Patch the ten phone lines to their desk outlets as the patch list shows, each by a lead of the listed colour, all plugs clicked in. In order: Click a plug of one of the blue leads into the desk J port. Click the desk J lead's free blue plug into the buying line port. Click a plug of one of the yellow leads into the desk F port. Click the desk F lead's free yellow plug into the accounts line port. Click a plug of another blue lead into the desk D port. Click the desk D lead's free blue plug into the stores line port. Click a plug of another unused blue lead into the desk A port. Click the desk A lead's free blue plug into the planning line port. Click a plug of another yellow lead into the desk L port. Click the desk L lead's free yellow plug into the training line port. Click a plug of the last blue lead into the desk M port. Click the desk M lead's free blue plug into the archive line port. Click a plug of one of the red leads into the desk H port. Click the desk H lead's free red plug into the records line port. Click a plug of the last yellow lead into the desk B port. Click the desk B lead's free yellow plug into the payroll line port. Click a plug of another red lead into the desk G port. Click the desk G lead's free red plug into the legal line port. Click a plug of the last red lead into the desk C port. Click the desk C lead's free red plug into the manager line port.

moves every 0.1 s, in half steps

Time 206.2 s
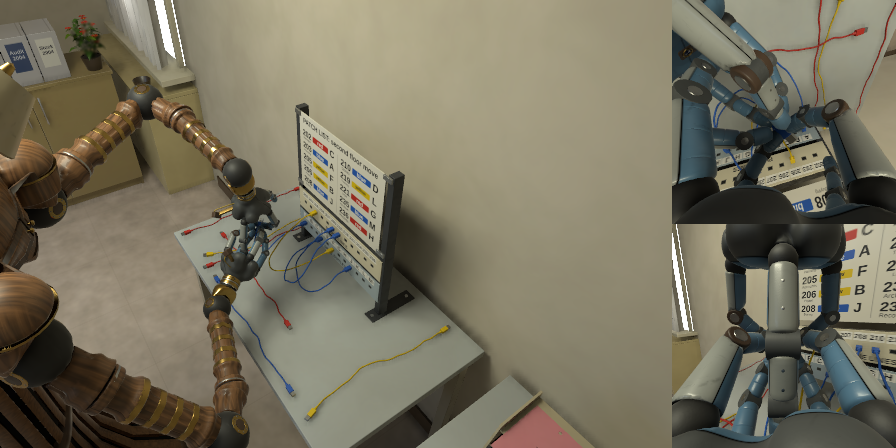C541 R437759533534470589574567495023t500479679i520500679m500521679r480500679e438771369 L439757539511595529406500535009t500514662i616500677m500485661r385500677e351668582

Rt500505500i496500500m500495500r505500500
Rt500506500i495500500m500494500r506500500
Rt500506500i494500500m500494500r501500500
Rt500506499i495500500m500499499r500500499
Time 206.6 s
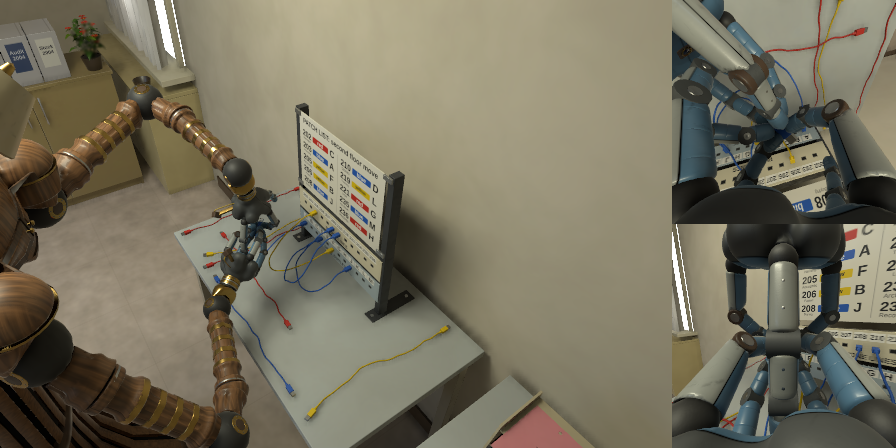C541 R437759533533470589574567495012t500484680i515500680m500516680r483500680e438771369 L439757539511595529406500535009t500514662i616500677m500485661r385500677e351668582

R500496497t500504498i496500498m500494497r506500497
Rt500506496i492500495m500490494r511500495
hold
Rt500505497i493500496m500490495r510500495
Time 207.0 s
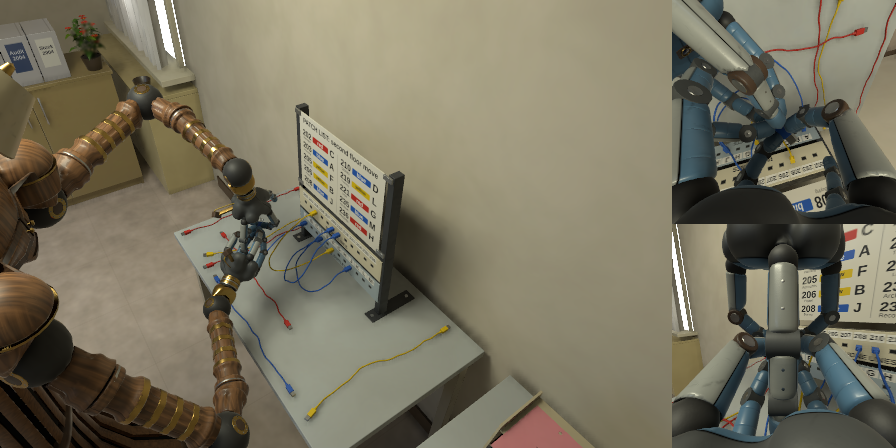C541 R437759532533470589574567495008t500487678i512500678m501514679r486500679e438771369 L439757539511595529406500535009t500514662i616500677m500485661r385500677e351668582

Rt500506497i493500496m500489495r511500495 L497498497487500504500
Ri492500495m499488494r512500494 L499498499475500508500
Rt500507496i491501494m499487493r513501493 L499500499465498513500
Ri491501495m499488493 L499498499458500514500t500494496i499500500m501510494
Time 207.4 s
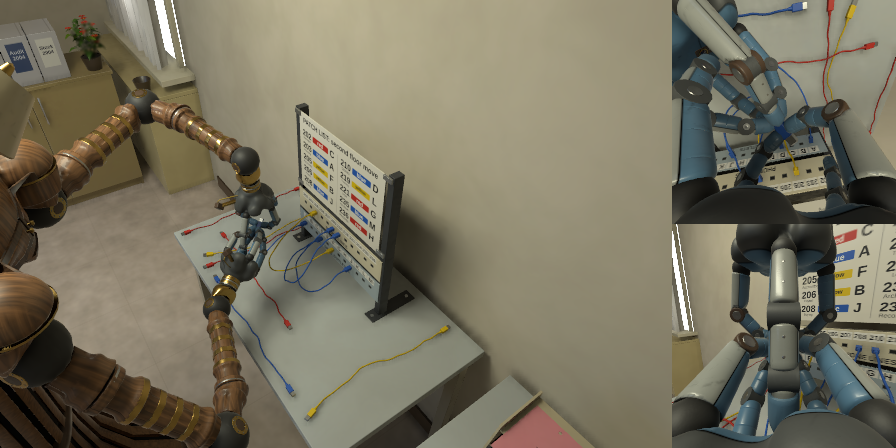C541 R437759532533470589574567495005t500489678i511500677m501513679r487499678e438771369 L439757539503600508406500534009t500514662i616500677m499485661r385500677e348673584

Rt500507496i491500495m499487493r513501493 L500498497462500513500t500498499m501504498
Rt500507496i490500494m499487492r514501492 L499498496470500510500t500501500i501500500m501500500
Rt500507496i488500494m499486492r515502492 L499498496483500506500t500501500i501500500m501499500e501520501
Rt500507496i487500493m498485491r516502491 L499496496492500503500t500502499m501498499
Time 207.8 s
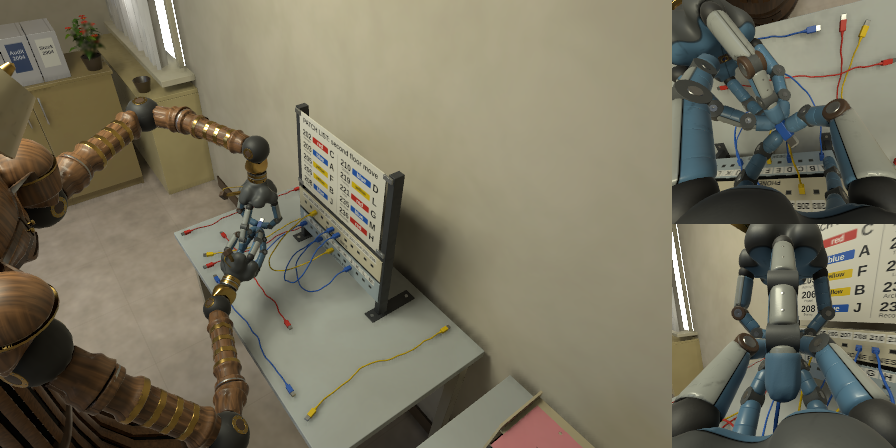C541 R437759533533470589574567495002t500491676i510500677m502512678r488498678e438770369 L439757538496599489406500535013t500516662i617500677m499483663r385500677e345681586

Ri486500492m498484490r517502490 L499484499t500502499m500498499
Rt500508495i485500491m498483489r518502489 L499470501t500504499i503500498m500497499r496500498
Rt500509495i484500490m498482489r519502488 L500446503t500503500i507500497m500498500r493500497
Rt500510494i483500489m498480487r520502487 L494428508501496501500t500502501i516500491r485500492e499460496
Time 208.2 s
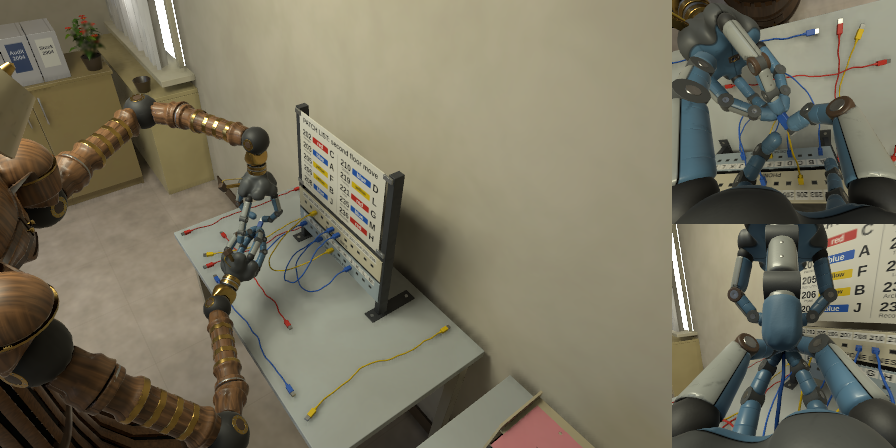C541 R437759533534470589574567495001t500491676i510500677m502512678r488498678e438770369 L439749539496599488406500534019t500519661i622500674m499481662r380500674e345679586

Rt500508495i485500491m498482489r519502489 L469444531500484506500i517500490m501499501r484500491e475464503
Rt500506496i488500493m498485491r516502491 L442472552499472510500i516500489r485500490e445484513
L421502571496462518500t500500501i513500490r488500492e436500516
L412522576493458524500i509500493r491500493e442506513
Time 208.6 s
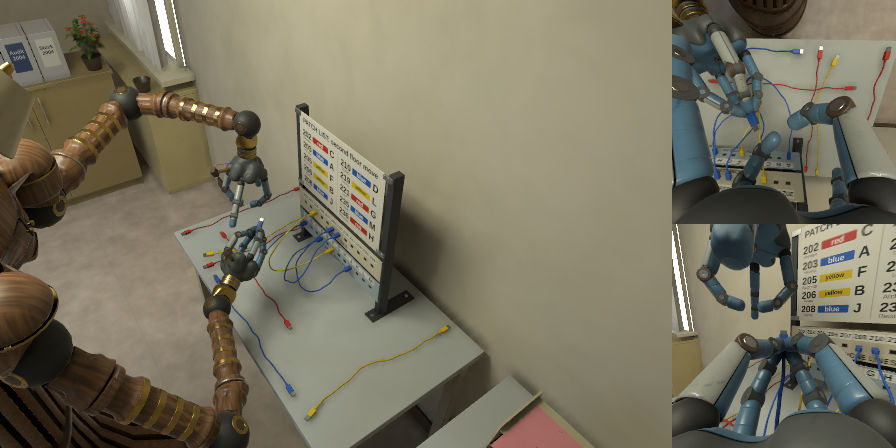C541 R437758532533470589574567495001t500491676i510500677m502512678r488498679e438770369 L428744550491599486402493516020t500520662i640500663m500480662r363500664e334673588

L412532576494456525500i506500495r493500495e445506510
R501498499500502500500 L414532575500458525500r494500496
R506494506497506500500 L412530574507458518500
R510492516493514499500 L409530574513458510500i503500497e419498504
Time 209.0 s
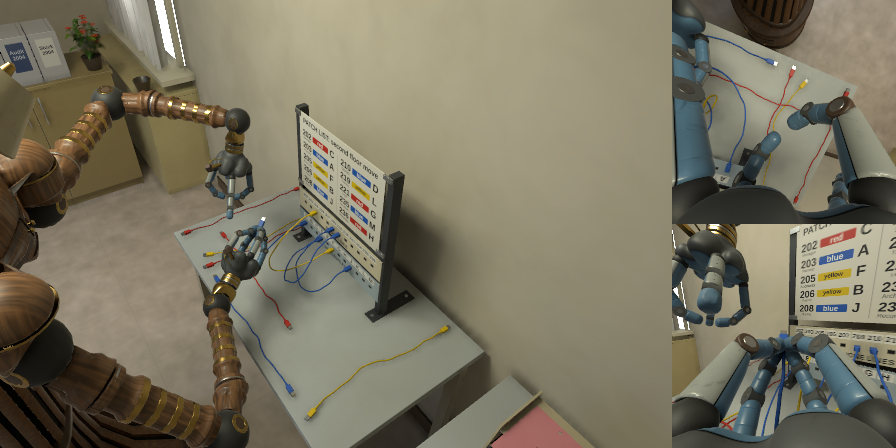C541 R438758534537471589574567491001t500491676i510500677m502512678r488498679e438771370 L406752570480596481405476478020t500520663i643500660m500480662r355500659e318674591

R520486534483526497500 L407528574520460500500e402488499
R528482551475536494500t500507496i487500492m498484490r517502490 L411526569524462493500r498500498e391488493
R531484557472540494500t500509495i485500490m498482489r519502488e475508599 L429520554521468487500e404494489
R533488555472540497500t500510494i482500489m498480487r521502487e463510605 L448514538518476484500e419498487
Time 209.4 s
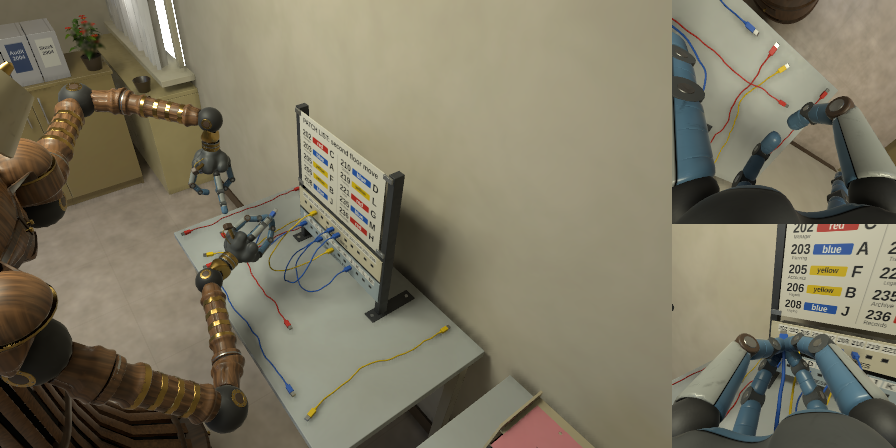C541 R446756545558485580570560461001t500491677i510501677m502512678r488498679e435772386 L389758585491599491414488451020t500520663i643500660m500480662r356500659e295672590

R533492552472538497500t500511493i481500488m498479486r522502486 L459512530517482486500
R534504557473536496500 L469508523514486489500
R535520564476536496500e484458623 L477504514510490490500
R533530558480530497500e477462610 L487502507506494494500
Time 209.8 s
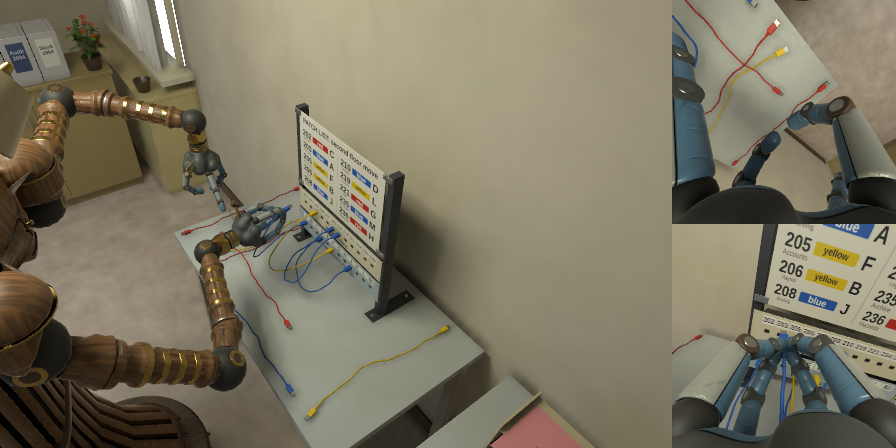C541 R455759558577497564557548433001t500491676i510501677m502512678r488498679e431767410 L383760590500600500419500442020t500520663i643500660m500480662r356500660e281672587

R530534550486522497500 L493500501
R528538537490514499500
R528530525
R525522517
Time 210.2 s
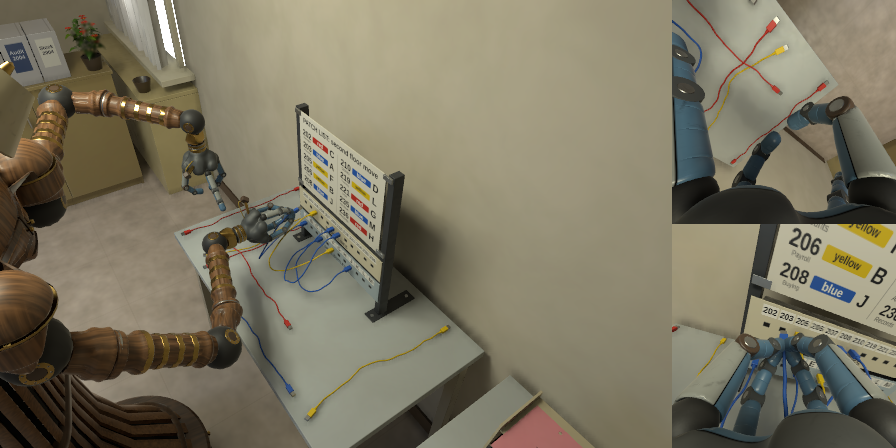C541 R461767566582500557551543426001t500491676i510501677m502512678r488498679e426763423 L383760590500600500419500442020t500520663i643500660m500480662r356500660e280672587

R523516514
R514510508e501488516
Rt500506496i488499492m498485491r516502491
hold
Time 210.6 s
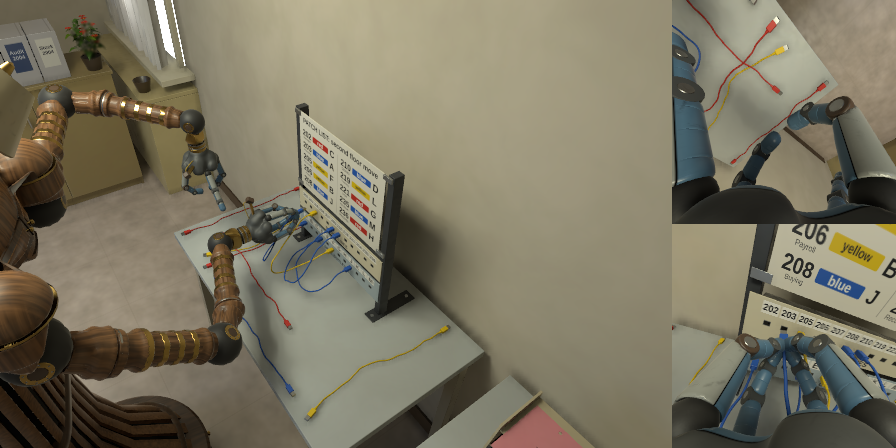C541 R464769568582500557552543426001t500491676i510501677m502512678r488498679e427762425 L383760590500600500419500442020t500520663i643500660m500480662r356500660e280672587

hold
L500496497
hold
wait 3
R500498497501502501500 L500496494
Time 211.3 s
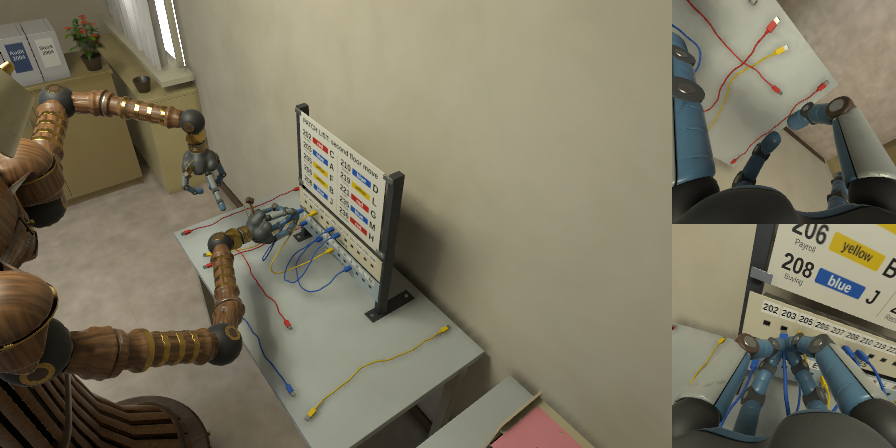C541 R464769568582500557551543426001t500491676i510501677m502512678r488498679e427762425 L383760590500600500419500442020t500520663i643500660m500480662r356500660e280672587

R501496499503502506500
R504496501506502511500 L500498497
R506494503508502517500
R507494504511502520500
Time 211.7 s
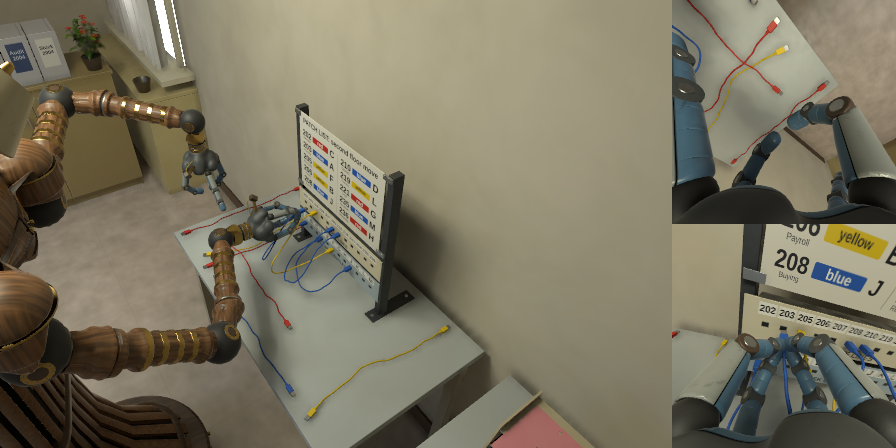C541 R465768569583505556545552428001t500491676i511501677m502512678r488498679e426762426 L383760590500600500419500442020t500520663i643500660m500480662r356500660e280672587

R506494506511502520500
R507494504510502518500
R507494501507502516500
R506496503506502511500e501490510
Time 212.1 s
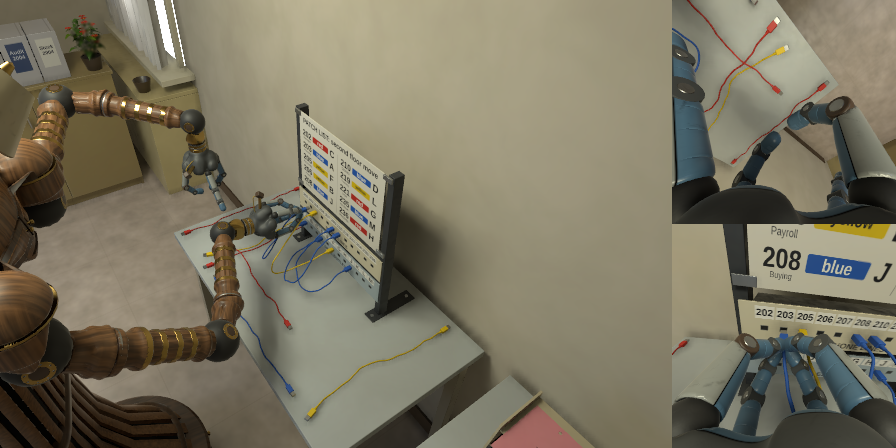C541 R467768570583512555537562431001t500491676i511500677m502512678r488498679e424762428 L383760590500600500419500442020t500520663i643500660m500480662r356500660e280672587

R506496503
R506496503501500501500
R506498503
R508498503
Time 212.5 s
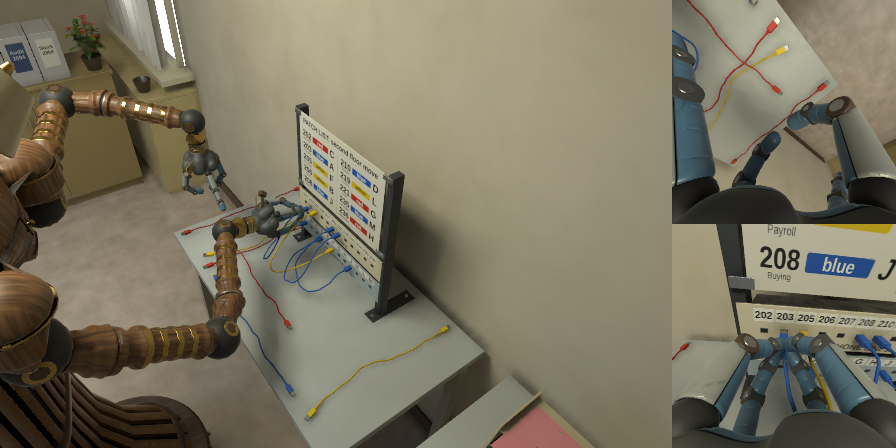C541 R469768571582513555536564432001t500491676i511501677m502512678r488498679e425760429 L383760590500600500419500442020t500520663i643500660m500480662r356500660e280672587

R510498504
R513496507
R517496508t500508495i485499491m498483489r518502489
R517496508t500510495i483499490m498481488r520502488
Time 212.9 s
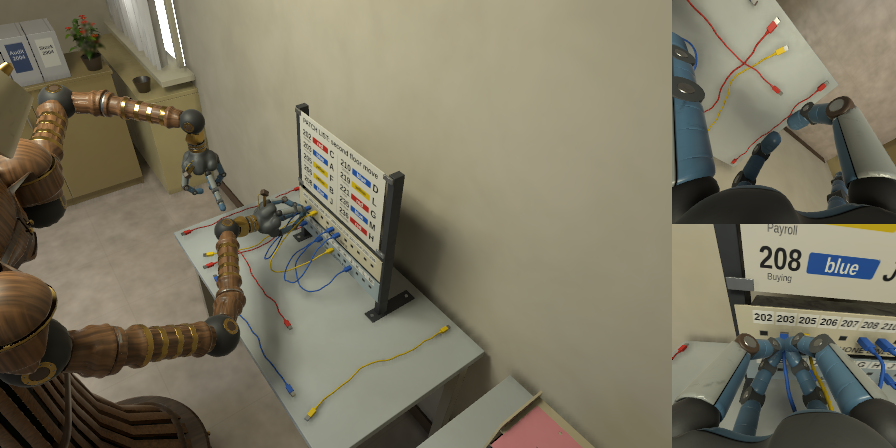C541 R470768573583513555536564431001t500491676i511501677m502512678r488498679e425759430 L383760590500600500419500442020t500520663i643500660m500480662r356500660e280672587

R518496507t500511493i481499488m498479486r522502486
hold
Rm498478486
R506498500
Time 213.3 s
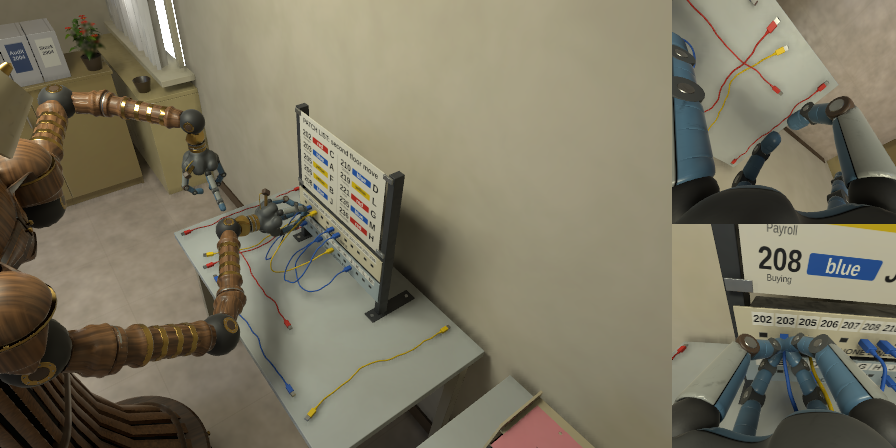C541 R471768573582513555535564431001t500492676i510501677m502512678r488498678e425759431 L383760590500600500419500442020t500520663i643500660m500480662r356500660e280672587

R503498497
R500498497
Re504492504
hold
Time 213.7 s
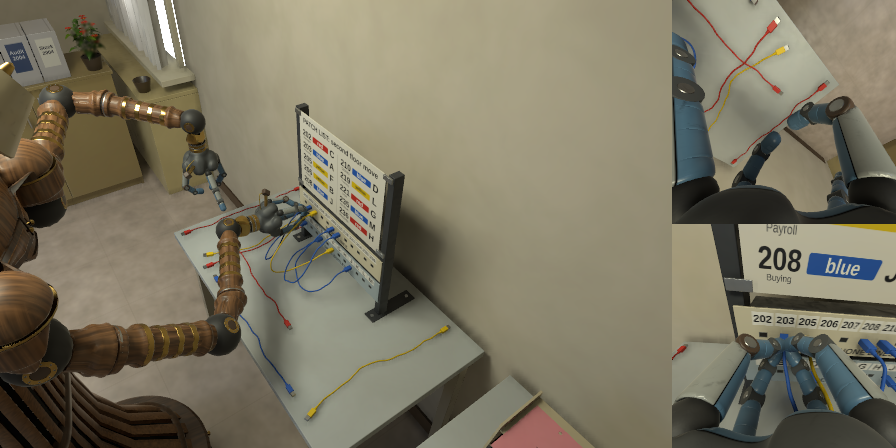C541 R471768573582513555536564432001t500491676i510501677m502512678r488498678e425759430 L383760590500600500419500442020t500520663i643500660m500480662r356500660e280672587

hold
R500498497
R499498496
R497498494t500509494i484499490m498481488r519502488
Rt500506496i488499492m498485491r515502491
Rt500501498i493499495m498491494r509502494
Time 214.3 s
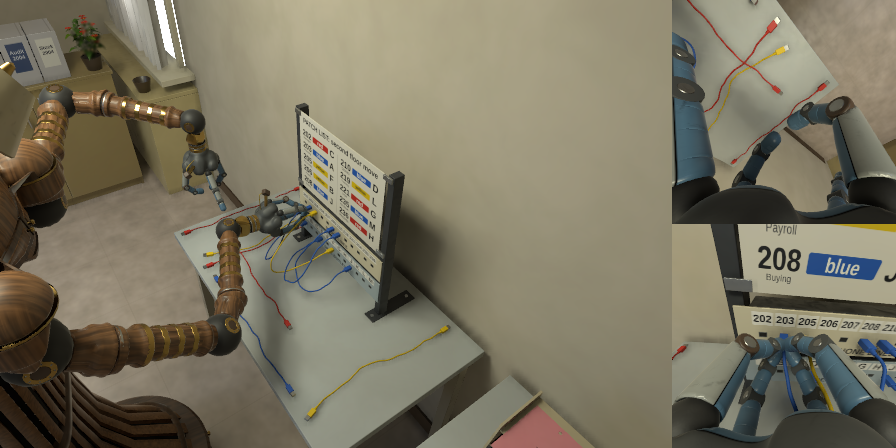C541 R471768573582513555536564432001t500491677i510501677m502512678r488497679e426759430 L383760590500600500419500442020t500520663i643500660m500480662r356500660e280672587

Rt500492501i505499499m498503498r497502498
Rt500487502i512500501m498511500r489503500
Rt500486503i514500503m498513501r488503501
Rt500492502i510500503
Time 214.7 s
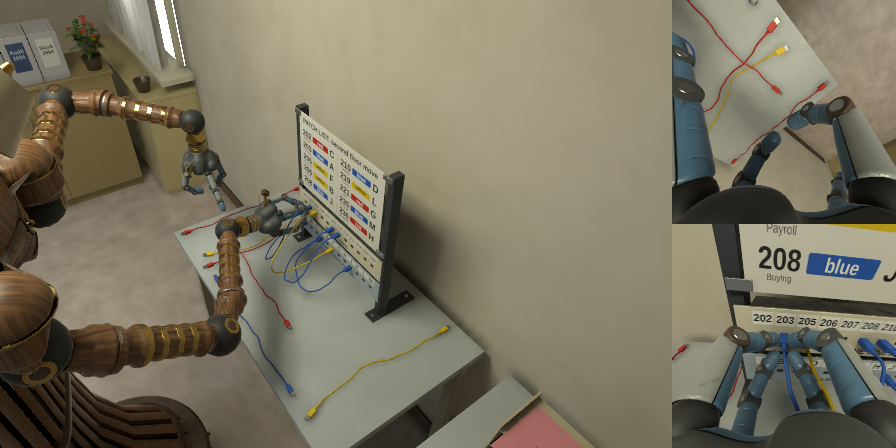C541 R471768573582513555536564432026t500477679i522500678m500522678r478500678e425759430 L383760590500600500419500442020t500520663i643500660m500480662r356500660e280672587

Rt500498500i504500501m500504501r496500501
hold
hold
hold
R489496489t500495500i504500500m500504500r496500500
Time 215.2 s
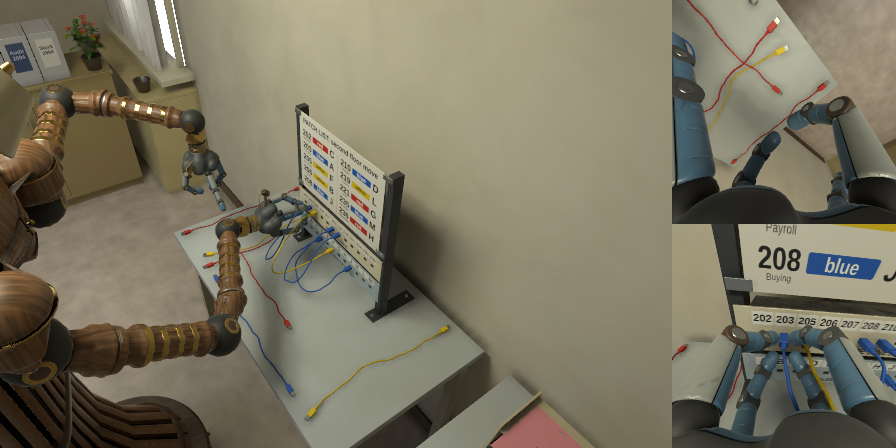C541 R471768573582513555536564432028t500477678i524500679m500524679r476500679e425759430 L383760590500600500419500442020t500520663i643500660m500480662r356500660e280672587

R475494480
R458492466e494518483
R445484456e496520479
R442464456e496518482
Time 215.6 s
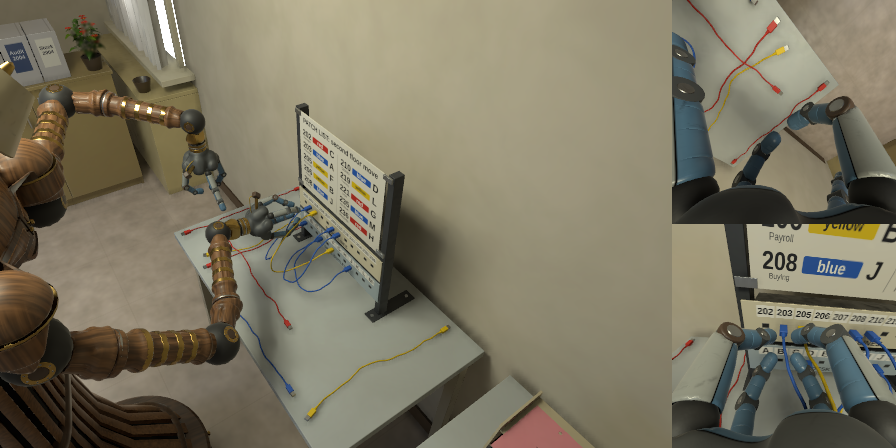C541 R462767567582513555536564432037t500472678i528500679m500528679r472500679e425763425 L383760590500600500419500442020t500520663i643500660m500480662r356500660e280672587

R445442459i501500500e499510490
R442430456e500504494
R438424449t500497500i504500500m500504500r496500500e499502496
R431438431t500494500i507500500m500507500r493500500e496514484 L501498493501498499500
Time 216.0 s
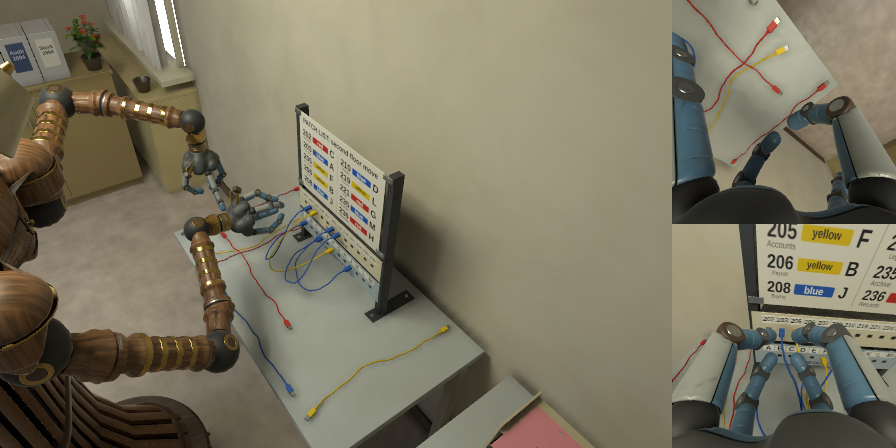C541 R449753557582513556536564432038t500471678i529500679m500529679r471500679e425766422 L383760590500600500419500442020t500520663i643500660m500480662r356500660e280672587

R435458412503500497500e494530463 L504498484503498497500
R473480402504498496500e500540435 L510500476504496496500
R516494400504498496500e506540409 L514500469504494493500
R535502405506498497500e503540401 L518502465504494493500
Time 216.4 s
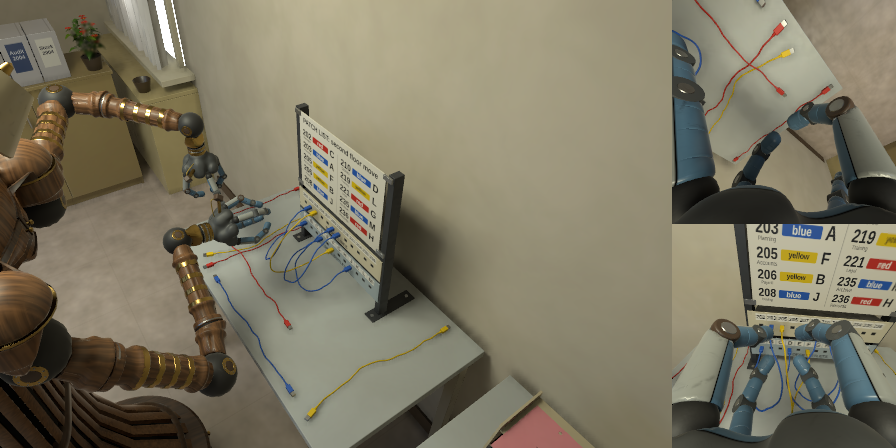C541 R442747537581511558539564434049t500466678i535500679m500535679r465500679e425774406 L385760586503600502421504439020t500520663i643500660m500480662r356500660e280672587

R538506417506498497500e486544404 L518502462504494493500
R540506424504498496500e482540408 L520502460504494493500
R538504428506498494500e489528409 L520502458506494492500
R537502429506496494500e499516411 L523504452506492492500
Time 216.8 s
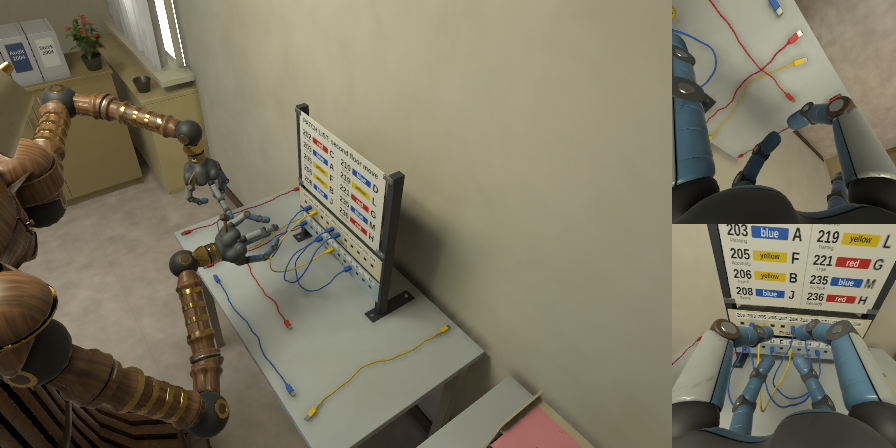C541 R449748522580507560541566437050t500466678i535500679m500535679r465500679e422782385 L389761579508600506424510436020t500520663i643500660m500480662r356500660e282673587

R537502429506496494500e525492412 L527504448504490490500
R538502428506498494500e561462414 L528502446504490490500
R541504425507498493500e569448405 L533504436506490489500
R544504419507496493500e545458395 L538506425506488489500
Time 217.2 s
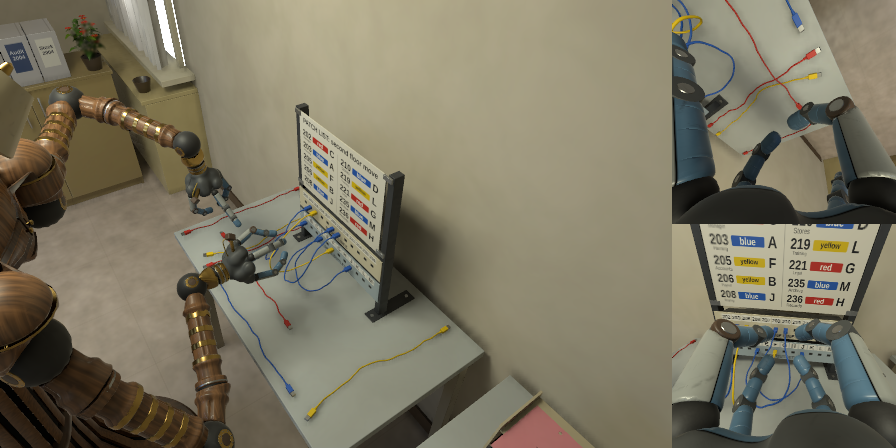C541 R457749507578500563547566442050t500466678i535500679m500535679r465500679e431777364 L396762568514598510430518431020t500520663i643500660m500480662r356500660e288674589

R545502415507496493500e520468390 L542506418504486487500
R548502409508496492500e506466384 L544506414506484486500
R550500408508496492500e500462381 L545508409504484484500
R554502401510494490500e492458376 L551510404504484484500
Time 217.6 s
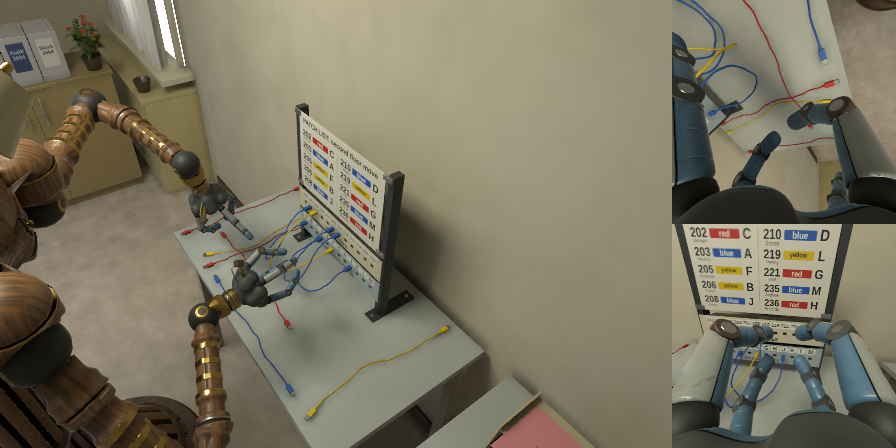C541 R467749488576491565553567447050t500466678i535500679m500535679r465500679e432769337 L405764550522596517441527424020t500520663i643500660m500480662r356500660e305678591

R558502394511494489500e480454373 L555512397504484484500
R561504388510494490500e467450374 L561510388503482483500
R562506384510492490500e458450381 L561510385503480483500
R564506383508492492500e449454390 L559512384500482486500
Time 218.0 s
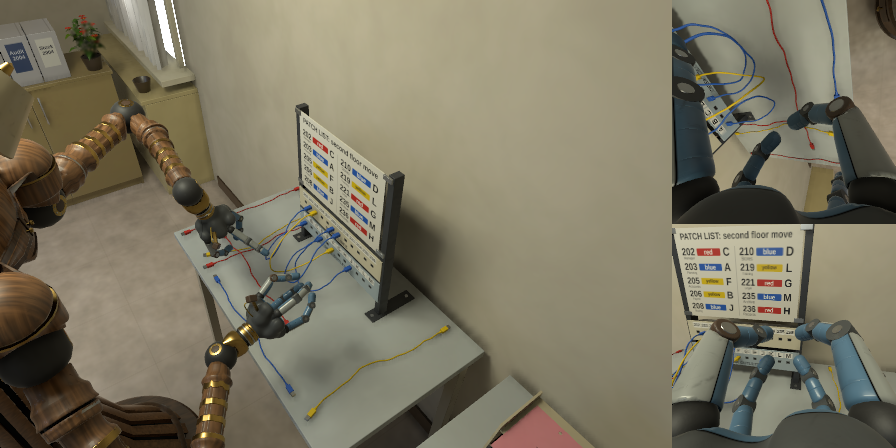C541 R480750461570479568561566457050t500466678i535500679m500535679r465500679e424759310 L420767524532592523458536417020t500520663i644500660m500480662r356500660e335687589

R562508384507494493500e446456404 L561510385499482487500
R562510384507494493500e452452418 L562510387496482490500
R561512385506492494500e466442426 L561512388493482493500
R561510385503492497500e483428435 L562512390492482494500
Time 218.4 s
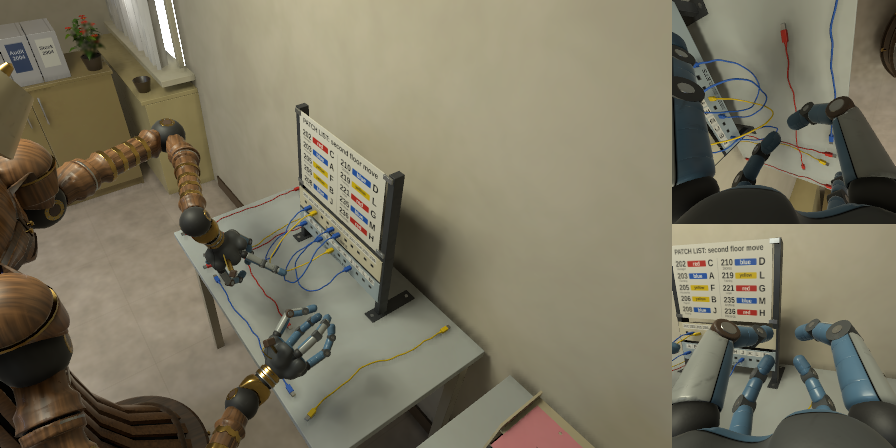C541 R494752436565473570567565463050t500466678i535500679m500535679r465500679e413748290 L434770498535590525473536411020t500520663i644500660m500480662r356500660e368697575

R561506385504494499500e499416445 L562510390490482496500
R558498385504496499500e508410455 L561510388487482499500
R557488390504496499500e511410463 L562510390487480501500
R555478391506496497500e508418472 L562510393486480503500
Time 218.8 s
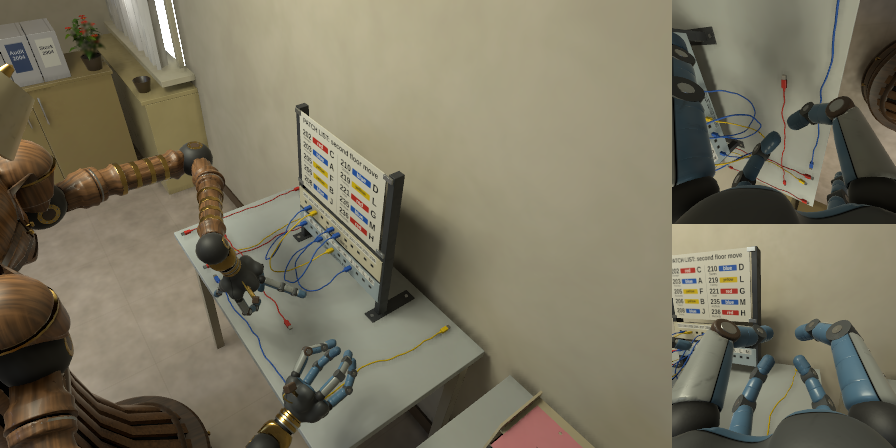C541 R507752410562470572569565468050t500466678i535500679m500535679r465500679e413728279 L448773473531592523488528405020t500520663i644500660m500480662r356500660e391705555

R552464394508496497500e506426477 L561510391484482504500
R548452398508498497500e503432480 L561510391484482507500
R544440402510500496500e497444483 L561510391483482508500
R540438412511502494500e496456487 L564508391483482508500
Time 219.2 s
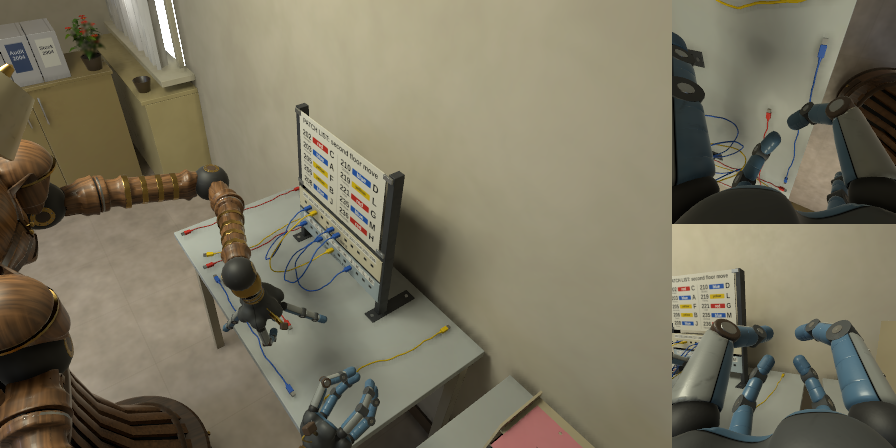C541 R517743386560464572571565474050t500466678i535500679m500535679r465500679e412711273 L461775448521596517501517401020t500520663i644500660m500480662r356500660e406711532

R534442424510502493500 L565508393483480508500
R525454441508500494500 L564508394484480510500e541514391
R517470460506500497500 L562510393484480510500e537506387
R507482482503502497500 L562516395486480508500e530508383
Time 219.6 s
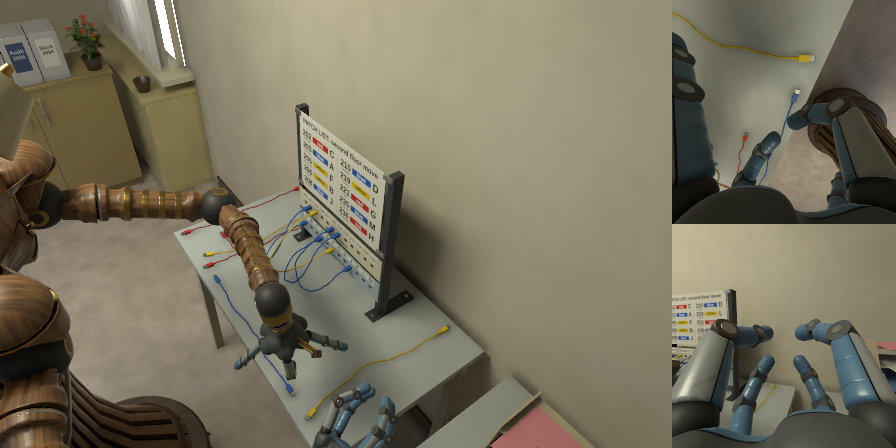C541 R524733372558459570573565477050t500466678i535500679m500535679r465500679e411704272 L475778423509599509516507402020t500520663i644500660m500480662r356500660e416714507

R500492494 L558524402487482507500e521508385
R497496500 L547536422489486506500e513510400
L535550448492490503500e504518422
L520562472493494501500e497524452
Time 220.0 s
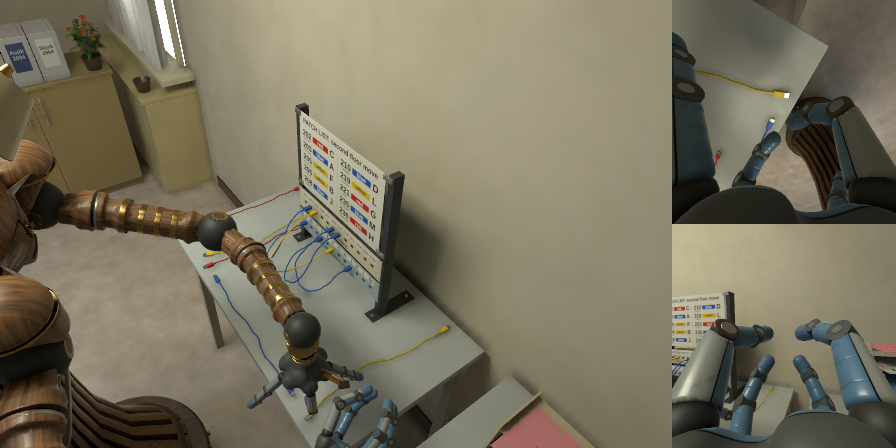C541 R524732371559458569573564477050t500466678i535500679m500535679r465500679e411705271 L484787404500600503527503404020t500520663i644500660m500480662r356500660e419716484

L508570489494498500500
L504572499
L503574503497500497500
L500564503
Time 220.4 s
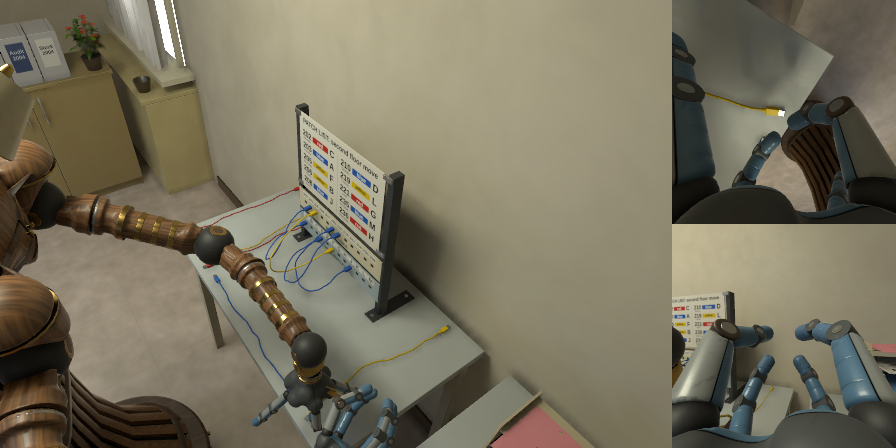C541 R524732371559458569573564477050t500466678i535500679m500535679r465500679e411705271 L486803402499600501529501404020t500520663i644500660m500480662r356500660e417724479

L497546503
L499524504
hold
hold
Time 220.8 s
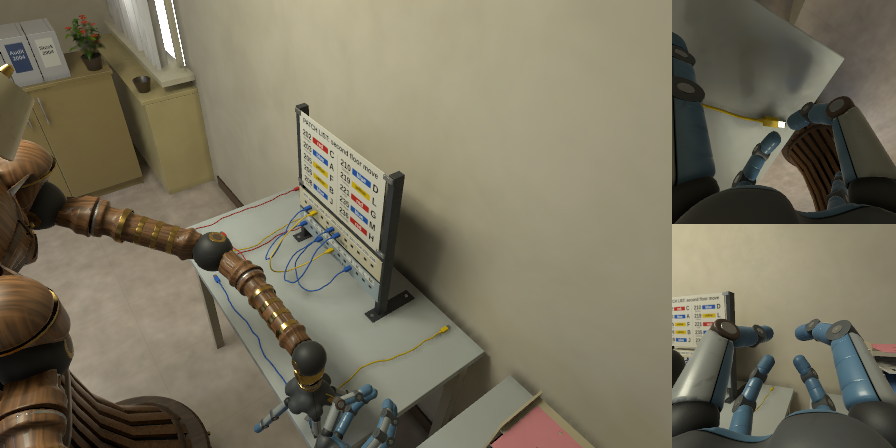C541 R524732371559458569573564477050t500466678i535500679m500535679r465500679e411705271 L486810402500600500528500404020t500520663i644500660m500480662r356500660e415727478

L499498501
hold
hold
hold
L496496501
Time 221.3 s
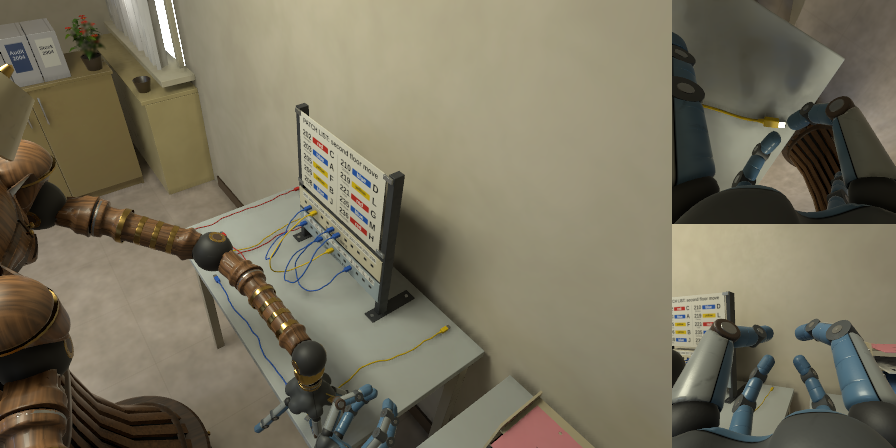C541 R524732371559458569573564477050t500466678i535500679m500535679r465500679e411705271 L486810402500600500528500404020t500520663i644500660m500480662r356500660e415727478

R496496504 L496496504
R494496506 L494498506
hold
hold
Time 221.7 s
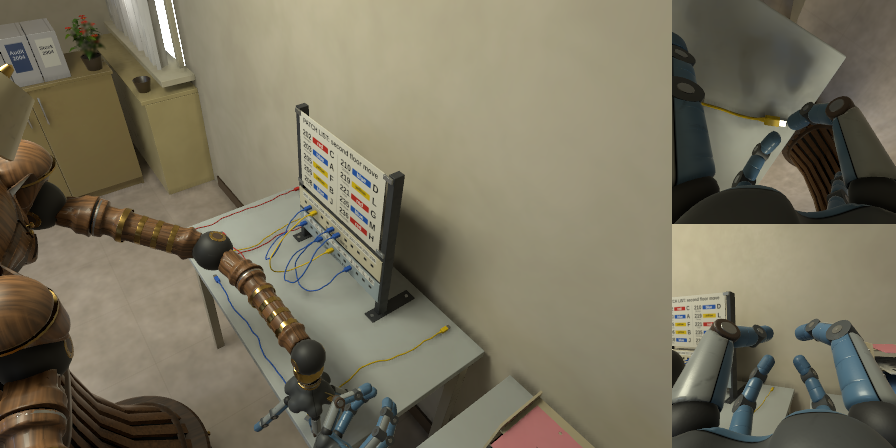C541 R524732372559458569573564477050t500466678i535500679m500535679r465500679e411705271 L486810403500600500528500404020t500520663i644500660m500480662r356500660e415728479

hold
L497496500500504500500e504490490
L497496500500510500500
L499496501500520500500
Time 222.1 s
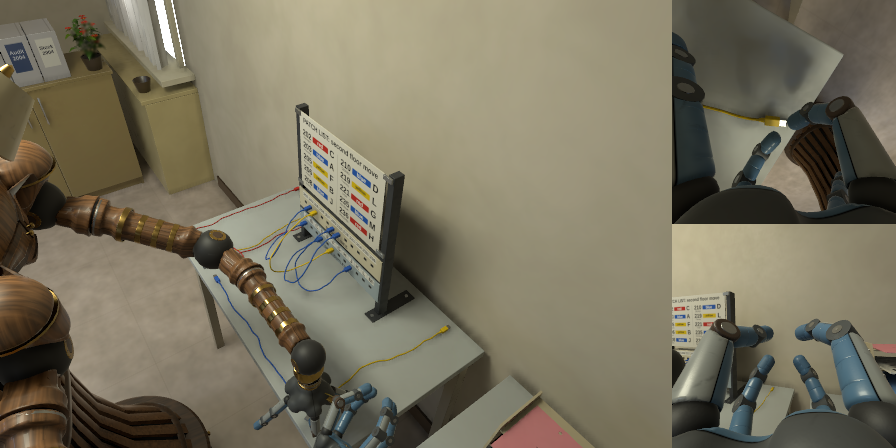C541 R524732371559458569573564477050t500466678i535500679m500535679r465500679e411705271 L486810402500600500523500403020t500520663i644500660m500480662r356500660e416726479

L499494501500532500500
L499492501500544500500
L497492503500552500500
L497490503500560500500e504484496
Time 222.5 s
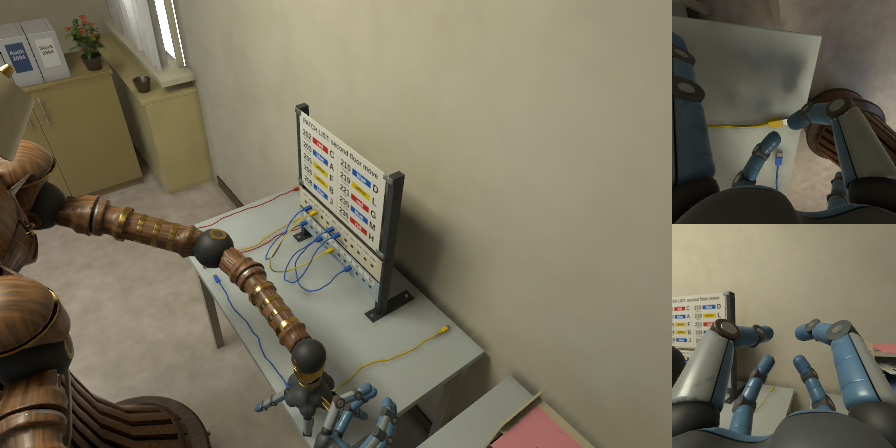C541 R524732372559458569573564477050t500466678i535500679m500535679r465500679e411705271 L486809403500600500487500401020t500520663i644500660m500480662r356500660e416726479

L499488501499564499500e507482496
L499488501499566499500e507486493
L497490503500568500500
L499490501500568500500
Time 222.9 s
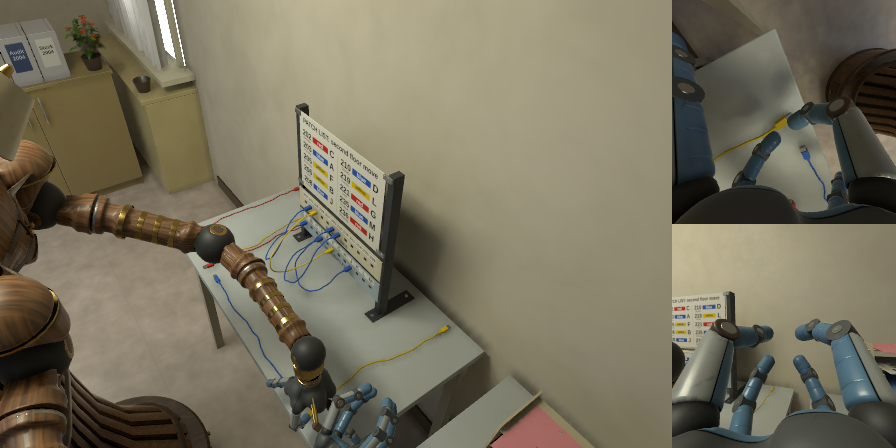C541 R524732372559458569573564477050t500466678i535500679m500535679r465500679e411705271 L486807403500600500445500417020t500520663i644500660m500480662r356500660e417722481

L499490501500566500500
L500488503500566500500e504486490
L499488504500568500500e506484492
L497488503500568500500e504488493
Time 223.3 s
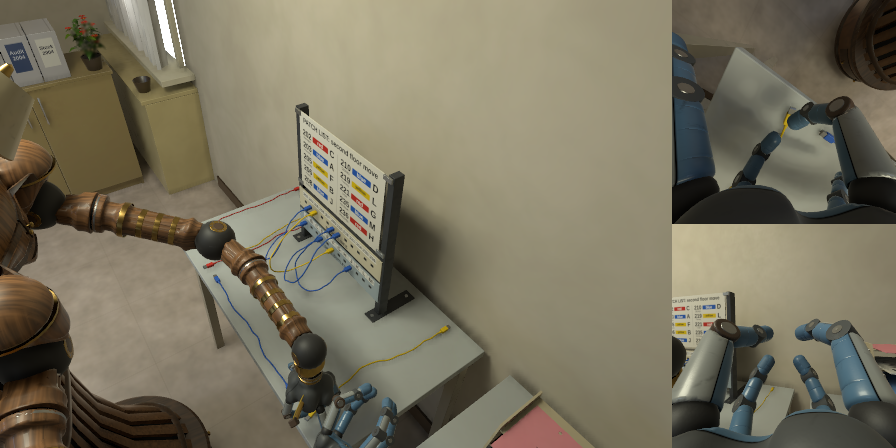C541 R524732372559458569573564477050t500466678i535500679m500535679r465500679e411705271 L487805403500600500408500462020t500520663i644500660m500480662r356500660e418720481

L497490503500566500500e503494492
L500488503500566500500e503490492
L499490501500566500500e503488492
L499490501500568500500e504492487
